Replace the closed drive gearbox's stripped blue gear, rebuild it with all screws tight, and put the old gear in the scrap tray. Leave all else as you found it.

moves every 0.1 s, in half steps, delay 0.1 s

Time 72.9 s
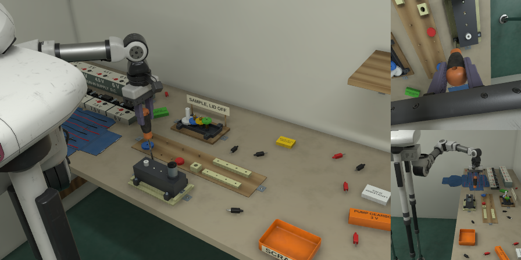C533 R452680530500600500457500410031e366616504

hold
hold
R503492501502550499500
R504482505502600499500e499530512
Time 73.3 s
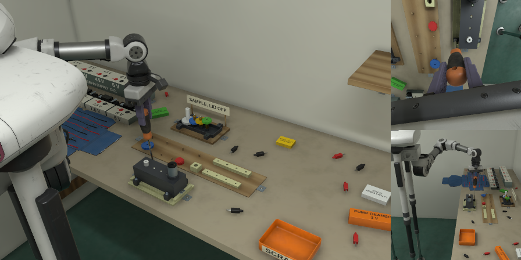C533 R452680530500600500460500408031e366617504

R505484506502622499500e502542517
R504496505499622498500e503540516
R505502502499622498500
R507502501502624499500
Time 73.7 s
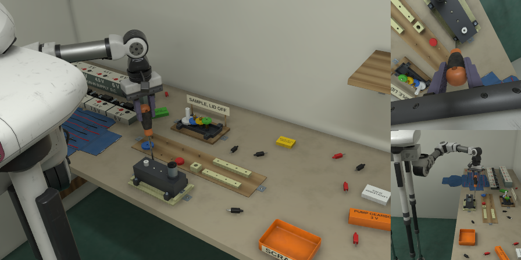C533 R453677531500600500404500472031e366625507

R506500499502624499500
R505500497502624499500
R505500496499622498500
R505500496499622498500
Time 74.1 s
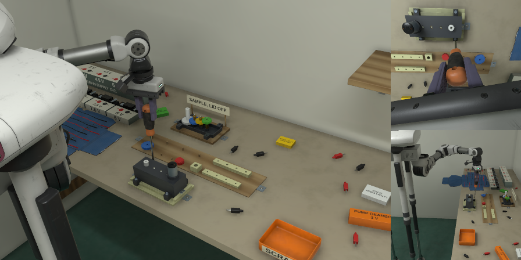C533 R455678531500600500412500548031e367629509

R505500496501624497500
R504500494502624499500e504506503
R501500493502624499500e502494499
R499498494500622500500
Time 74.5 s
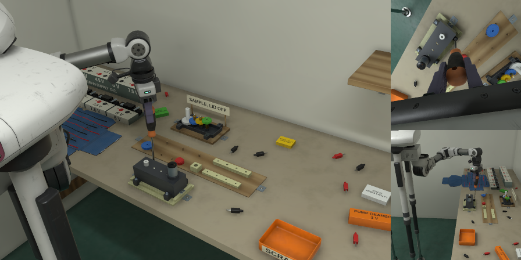C533 R456678530500600500483500599031e368634510

R497500495500622500500e496494497
R497500495499624498500e494494496
R496500495499624498500
R494500496500624500500e495502498
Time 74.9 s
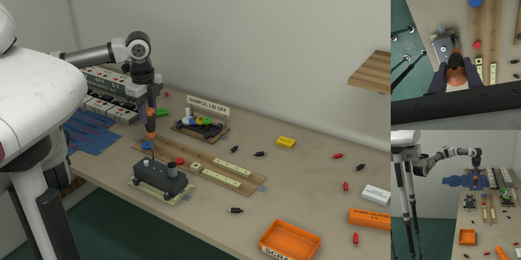C533 R455678529500600500566500575031e367633509

R495502498502624499500e493490495
R493502499502622499500
R493502499499622498500e496514500
R495504503499614498500e494496496
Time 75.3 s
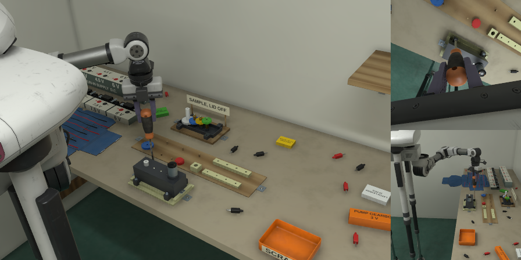C533 R454678528500600500599500484031e366634509

R496508502500564500500
R499510498500506500500
R504510498500452500500e501488497
R504508500500416500500e502474495
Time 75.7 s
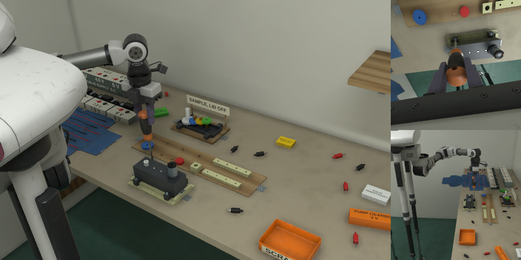C533 R453679528500600500587500450031e365633509

R506506499500394500500e502472495
R507506501501382502500
R508506503498376501500
R506506504498374501500e504486498
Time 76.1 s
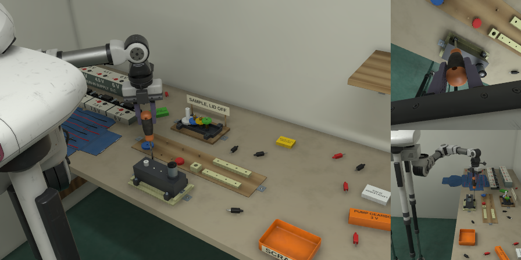C533 R454680528500600500598500518031e366627508

R506506504500374500500
R504506505500376500500
R503506505498376501500
R503506505498374501500
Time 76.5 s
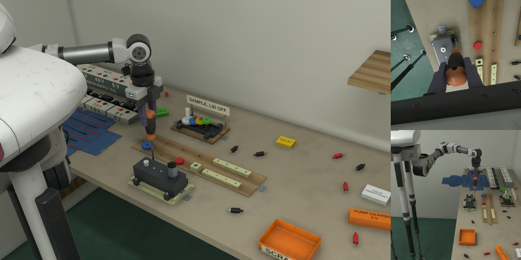C533 R455680529500600500537500593031e367620506

R501506506498374501500e503486496
R501506506498376501500e498504501
R498506505498376501500e497502499
R498506505500374500500e496510502
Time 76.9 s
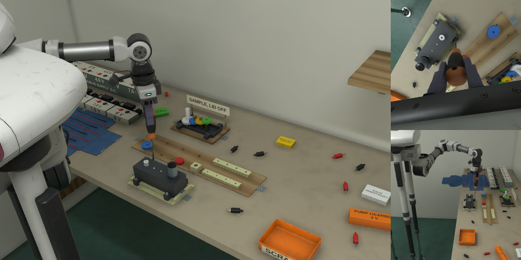C533 R455680530500600500461500592031e368618506

R495506504500374500500
R495506503500376500500e495504498
R494506501500376500500e492506497
R496506500498374501500e494500496
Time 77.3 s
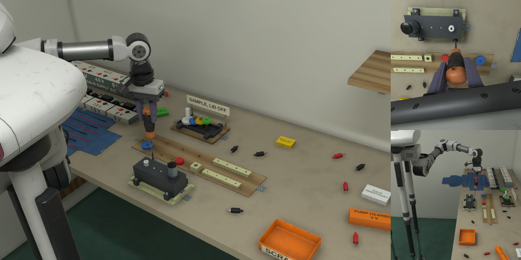C533 R454680531500600500404500527031e367618505

R496506500498374501500e496496495
R496506497500376500500e491512500
R496504495500376500500
R496504495500382500500e497482490
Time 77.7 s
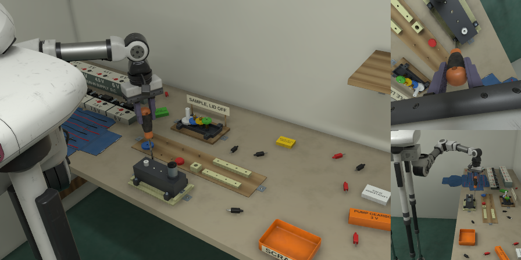C533 R453680531500600500419500441031e366618505

R498504496500424500500
R502504499500470500500
hold
hold
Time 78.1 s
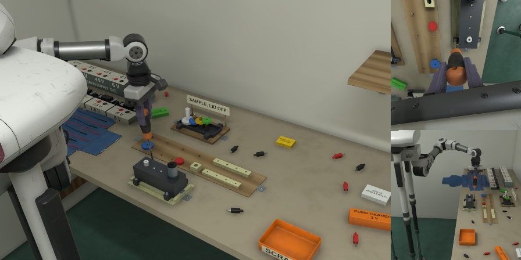C533 R452680530500600500462500407031e366615503

R502492504499550498500
R503482505501600497500
R504486505501620497500
R505496502502622499500
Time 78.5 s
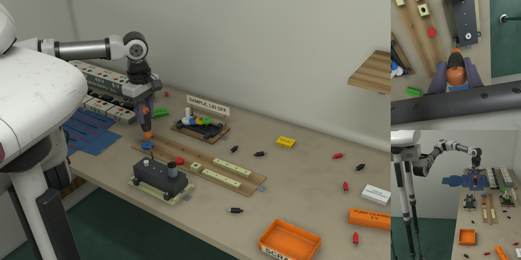C533 R453678531500600500433500426031e366618504

R505502502500624500500
R507502501500624500500
R507500501501622497500
R506500499501622497500
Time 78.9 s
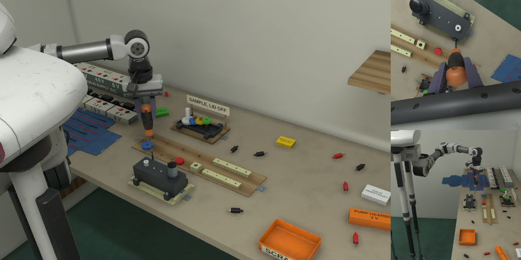C533 R454678531500600500400500506031e367625507

R505500497502624499500
R505500496502624499500e505536511
R504500494500624500500
R501500493499622498500e503522505
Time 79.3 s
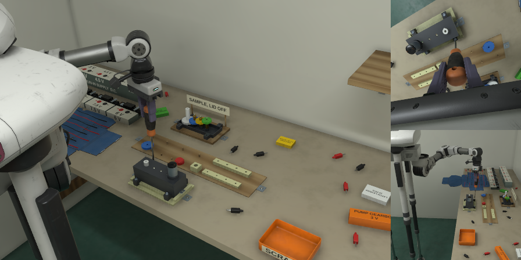C533 R455678531500600500442500581031e367632509

R501500493499622498500e496492497
R499498494501624497500
R497498495502624499500e500504500
R496500495500622500500e496494497
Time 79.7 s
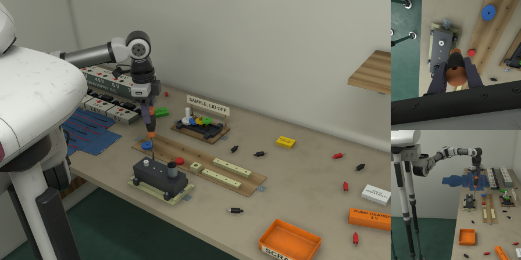C533 R456677529500600500527500596031e367633510

R496500495500622500500e496494497
R496500495501624497500
R494502496501624497500e493494495
R493502499500624500500
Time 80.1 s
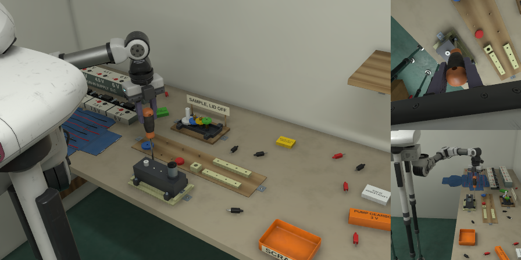C533 R455678528501600500596499528031e366634509

R494502501500624500500
R496506502500614500500e496508500
R496508502502564499500e494476492
R497508499502504499500e496470491
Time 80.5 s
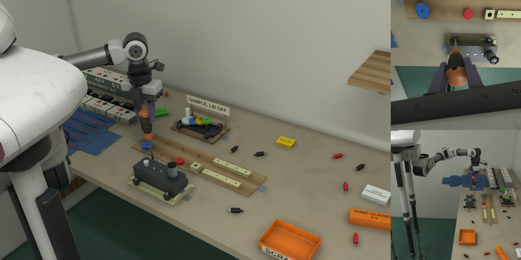C533 R453679528500600499589500454031e366635509

R502508499500452500500
R504508500500416500500
R506506499499394503500
R507506501499382503500
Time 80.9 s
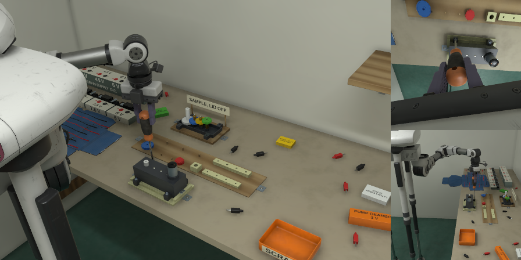C533 R454680528500600500597500476031e365629508

R507506501500376500500e505480497
R506506504500376500500
R504506505500376500500e505480496
R505506506498376501500
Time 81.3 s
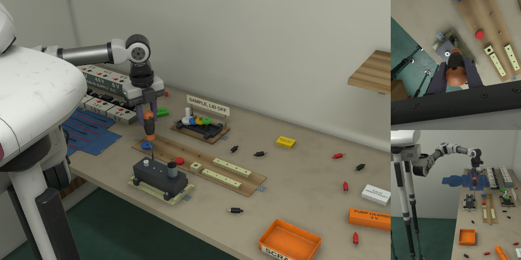C533 R455679528500600500581500559031e367624507

R503508505500376500500
R503508505500376500500
R501508506500374500500e502498499
R501508506498374501500e501504502
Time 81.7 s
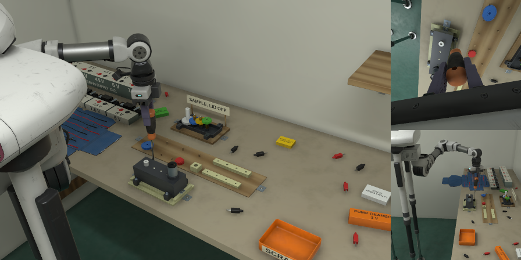C533 R455679530500600500493500600031e368617505

R499506507498376501500e497512504
R496506506500376500500e496506500
R495506504500376500500e493506499
R495506503500376500500e493506499
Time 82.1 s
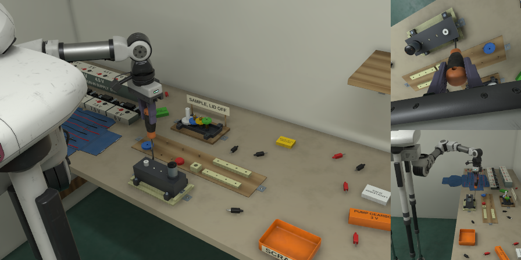C533 R455679531500600500425500566031e368618506

R494506501500376500500
R494506501500374500500e495494494
R495506498500374500500e493512499
R496506497501376502500e494510501
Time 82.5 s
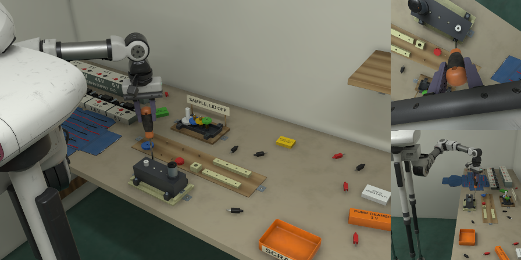C533 R453679531500600500402500482031e366617504

R496506497498376501500e495502498
R496504497500384500500e495504498
R498504496500426500500
R500504500500470500500
